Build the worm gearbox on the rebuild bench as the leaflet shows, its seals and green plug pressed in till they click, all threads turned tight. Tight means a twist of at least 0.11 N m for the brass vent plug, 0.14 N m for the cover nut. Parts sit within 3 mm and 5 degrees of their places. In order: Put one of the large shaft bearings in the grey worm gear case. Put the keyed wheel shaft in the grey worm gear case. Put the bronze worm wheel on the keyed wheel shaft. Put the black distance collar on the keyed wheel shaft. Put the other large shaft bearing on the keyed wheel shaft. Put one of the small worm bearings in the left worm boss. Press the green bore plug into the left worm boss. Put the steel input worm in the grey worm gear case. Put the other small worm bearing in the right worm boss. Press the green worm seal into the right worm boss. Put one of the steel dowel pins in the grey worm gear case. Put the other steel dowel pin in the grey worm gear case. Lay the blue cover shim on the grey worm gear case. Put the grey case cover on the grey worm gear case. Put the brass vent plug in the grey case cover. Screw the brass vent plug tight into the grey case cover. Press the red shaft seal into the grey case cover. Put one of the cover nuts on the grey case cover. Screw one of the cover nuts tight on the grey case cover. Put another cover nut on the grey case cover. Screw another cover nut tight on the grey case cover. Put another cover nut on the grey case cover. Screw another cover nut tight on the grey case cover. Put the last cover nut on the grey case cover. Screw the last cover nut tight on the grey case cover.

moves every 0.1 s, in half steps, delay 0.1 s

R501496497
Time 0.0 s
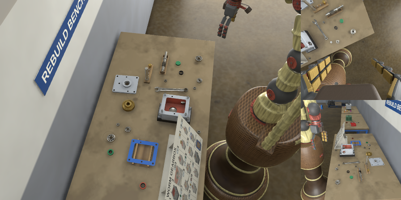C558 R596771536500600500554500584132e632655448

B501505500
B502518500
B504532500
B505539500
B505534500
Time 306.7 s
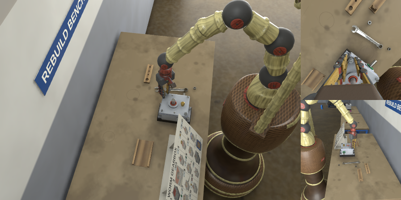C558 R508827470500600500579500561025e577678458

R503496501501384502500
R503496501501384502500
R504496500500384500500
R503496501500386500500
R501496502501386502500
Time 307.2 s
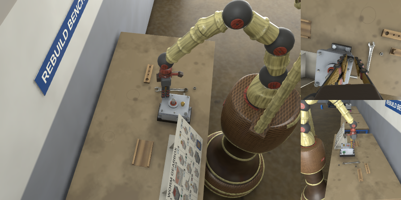C558 R508827470500600500482500598025e577678458

R503498501501384502500
R504496500500384500500
R504496500500384500500
R503496501501384502500
R503496501501384502500
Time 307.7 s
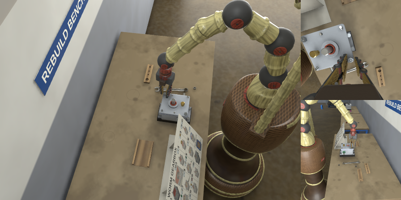C558 R508827470500600500405500530025e577678458

R502496499500384500500
R502496499500410500475
R503498501501456502500
hold
R503496501500500500500
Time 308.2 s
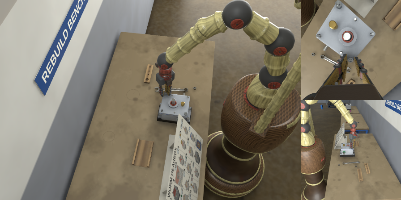C558 R508827470500600500415500448025e577678458

hold
hold
R503496501
hold
hold
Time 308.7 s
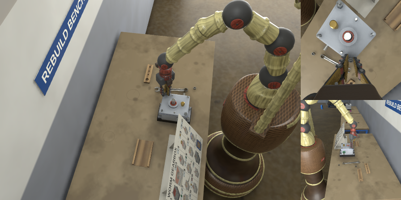C558 R508827470500600500415500448017e577678458

hold
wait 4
R504494500
hold
hold
R504494500500548500500
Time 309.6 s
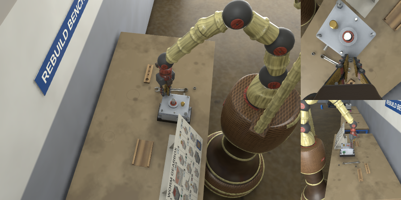C558 R508827470500600500415500448016e577678458

R504494500500598500500
R504494498500616500500
R504494498500616500500
R504494498498616501500
R502494499498616501500
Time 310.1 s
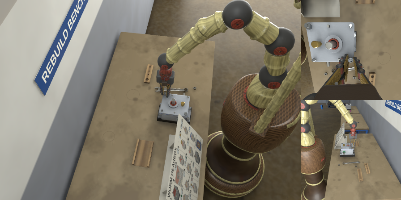C558 R508827470500600500403500525016e577678458

R502494499498616501500
R502494499498616501500
R500494500498616501500
R500494500498616501500
R500494500498616501500
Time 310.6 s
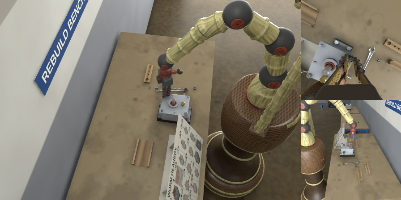C558 R509827470500600500477500597016e577678458

R500494500498616501500
R501494502498616501500
R501494502498616501500
R501492502498618501500
R501492502500618500500
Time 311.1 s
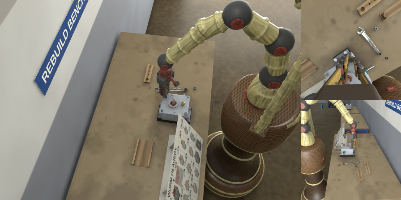C558 R509827469500600500576500565016e577678458

R501492502501616502500
R502492504501616502500
R502492504500616500500
R502492504500616500500
R504492503500616500500
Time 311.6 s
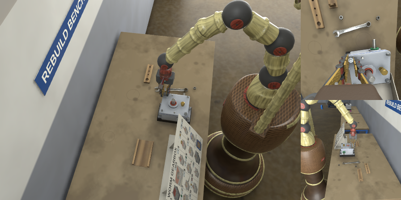C558 R508827469500600500593500462016e577678458

R504492503500616500500
R504492503500616500500
R504492503500608500500
R505492502500568500500
hold
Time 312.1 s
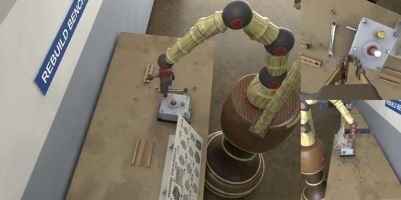C558 R508827469500600500511500401016e577678458

hold
hold
R505492502500500500510
hold
hold
hold
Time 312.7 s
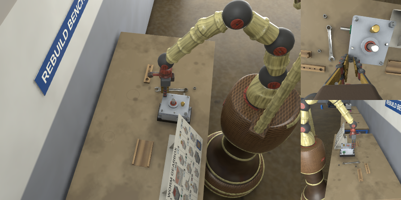C558 R508827469499600500500500400016e578678458

hold
hold
hold
hold
R502498499500472500500
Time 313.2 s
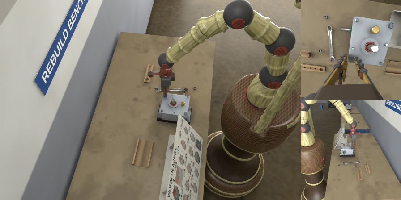C558 R509827470499600500500500400026e578677458

R503496501500426500500
R503496501500396500500
R504496500500386500500
R504496500500384500500
R503496501501384502500
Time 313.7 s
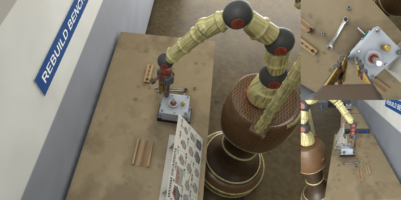C558 R508827470500600500563500423026e577678458

R503496501501384502500
R503496501500384500500
R503498501500384500500
R503498501500384500500
R503496501500384500500
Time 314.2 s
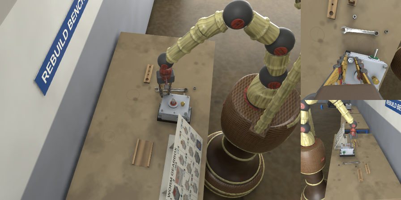C558 R508827470500600500598500521026e577678458

R502496499501384502500
R503496501501386502500
R504496500500386500500
R503496501500384500500
R503498501500384500500
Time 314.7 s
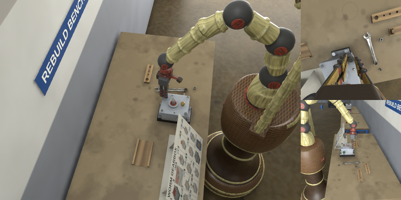C558 R509827469500600500527500596026e578678458

R503498501501384502500
R503496501501384502500
R503494501500384500500
R503496501500384500500
R503498501501384502500
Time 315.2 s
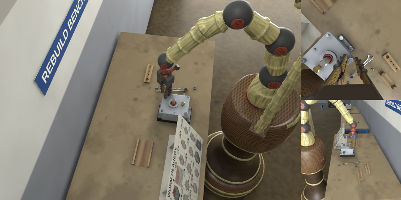C558 R508827470500600500427500568026e578678458

R504498500501384502500
R504496500500384500500
R503496501500384500500
R503496501501410502474
R503496501501456502500
